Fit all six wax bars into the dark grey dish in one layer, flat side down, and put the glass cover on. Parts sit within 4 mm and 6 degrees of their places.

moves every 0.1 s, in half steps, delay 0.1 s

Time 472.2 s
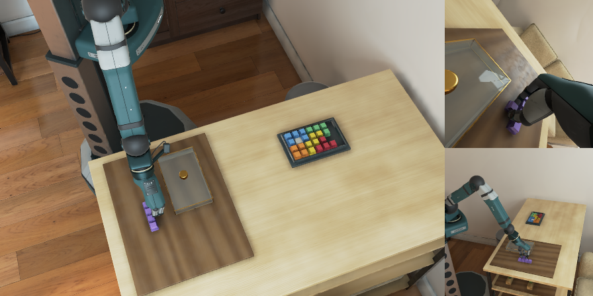C559 R447833406483599498544506410006t515531624i516561626m507543569e428706480

R496502506485458526500
R496502508481458526500
R494502508477458527500
R494504508475460527500
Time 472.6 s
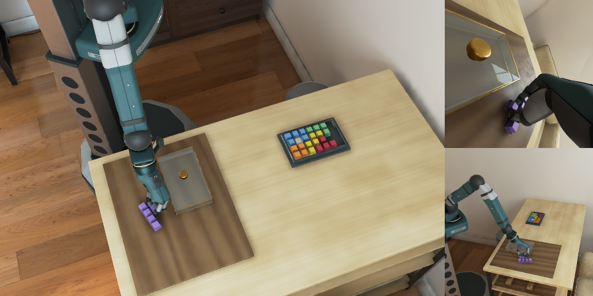C559 R446833407469593479566505425006t516532624i516561626m507543569e429705480

R496504508473464527500
R496506508473468523500
R496506506472474521500
R496504504478482514500
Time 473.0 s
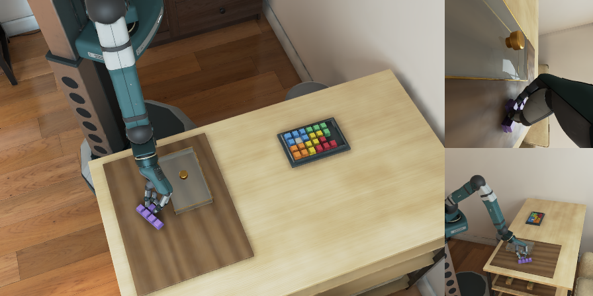C559 R444833407462579452582506444006t516532624i516561626m507543569e430706480

R496504504484488510500t500503499i500497499
Rt500501500i500499500
R498502500498498502500t500499500i500501500
Rt500497500i500503500
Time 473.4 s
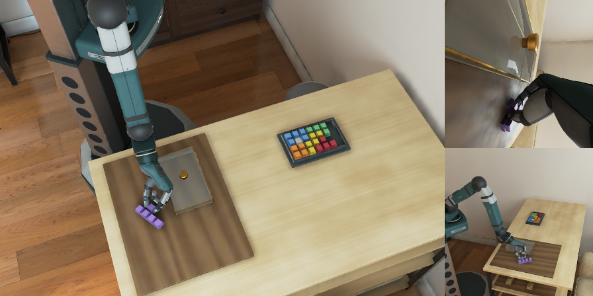C559 R444833408461571442586506450006t515531624i515562626m507543569e431708479

Rt500495500i500505500
Rt500495500i500506500m500500502
Rt500497500i500505499m500499503
Rt500499500i500502500m500500504
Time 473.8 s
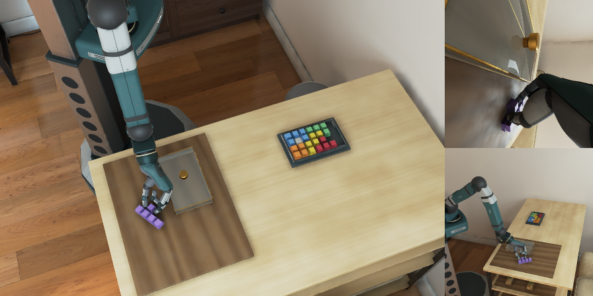C559 R444833408461571442586506450014t515527624i516567626m507543570e431708479

Ri499500500
Rm500500502
Rm500500502
Ri500499500
hold
R500496500
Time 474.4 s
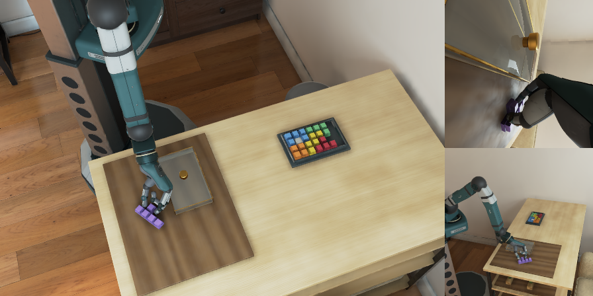C559 R444833408461571442586506450014t515526624i515568626m507543574e431708479

R500484500
R500472500504504498500t500495500i500505500
R500472496514512490500t500488500i500511500
R498480492526524481500t500489500
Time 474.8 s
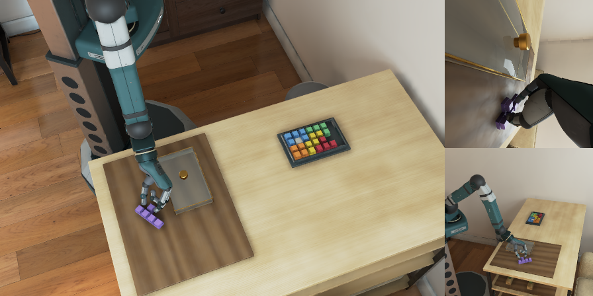C559 R444829408461573444585506448017t515524625i515570626m507543574e430706481

R498486490533534473500
R498492490535544467500
R496494490531548465500
R496496490527550465500
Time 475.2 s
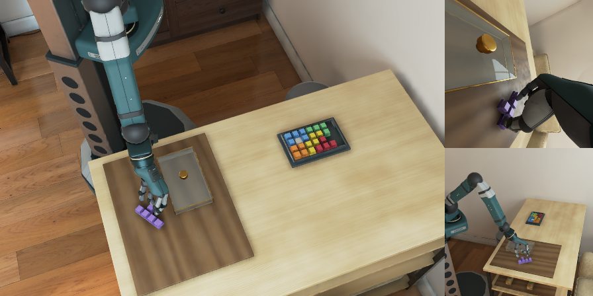C559 R443828406469593478565504424031t515515624i515578626m507543574e427702483

R494498490521552466500
R494500492517554466500
R494500494513556464500
R492500496509556464500
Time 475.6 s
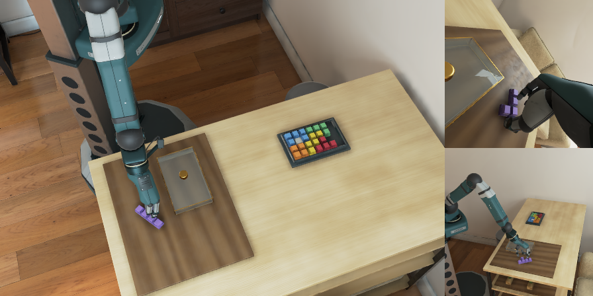C559 R443828406488599499536503407031t515515624i515578626m507543574e426702482

R490498496505556464500
R490500498501556462500
R492500500497554460500
R492502502493552460500
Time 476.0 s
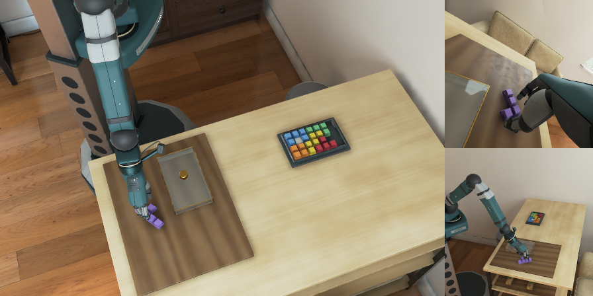C559 R443828405517599501495502400031t515515624i515578626m507543574e424702482

R490502502487550458500
R492504504485548456500
R494504504483540458500
R494506504481532464500
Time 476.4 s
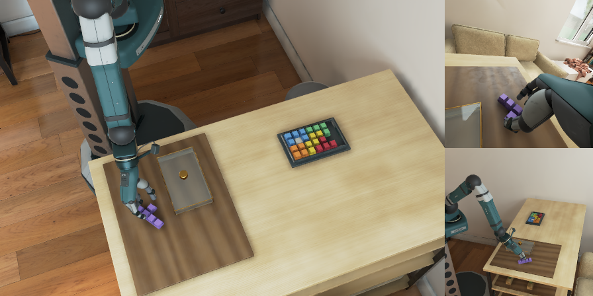C559 R442828405544588481459501409031t515515624i515579626m507543574e423703481

R494506504483522472500
R496504502488516480500
R498502502492508490500
hold
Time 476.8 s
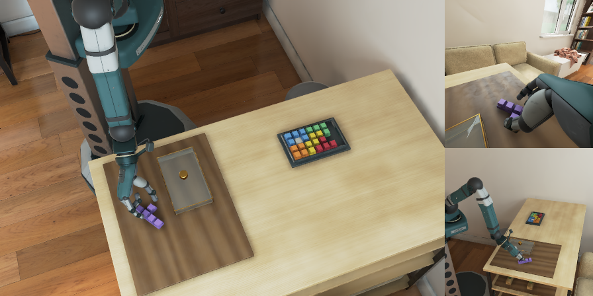C559 R442828405555576464445500416031t515515624i515578626m507543574e422707478

R500500500500500500500
hold
R500502500498502498500
R500512502492508488500
R498522502488512480500
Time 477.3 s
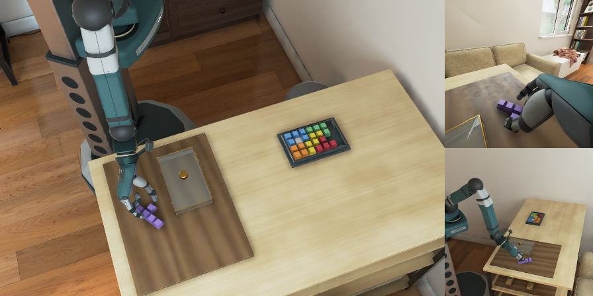C559 R442828405556574462444499417031t515515624i515578626m507543574e423708477

R498524502490510484500
R498520502
R500514500
R500510500
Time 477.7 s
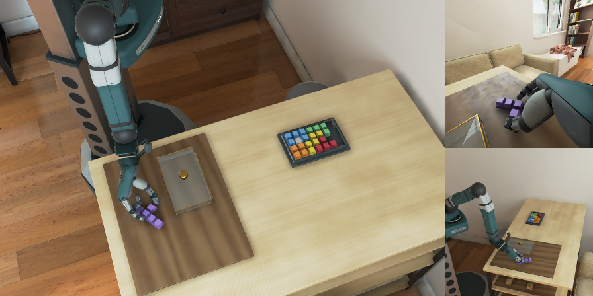C559 R441833405560566455439500420031t515515624i515578626m507543574e423714473

R500506500
hold
hold
Rt500506500i500494500
hold
